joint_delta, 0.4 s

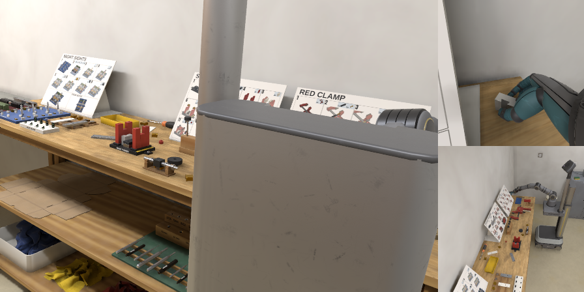R joints 5 56 -15 62 63 19 -5, 737 -96 27, 43 48 -77, 74 -67 0, 16, tips 13 19 104, 13 59 105, 5 36 62. Torso joints 493. Base. Camera -463 -95 422, 82 50 -28, 54 -84 7

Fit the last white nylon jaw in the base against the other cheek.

R500500500500500500500491t500506500i500492500m500500500 B500500500
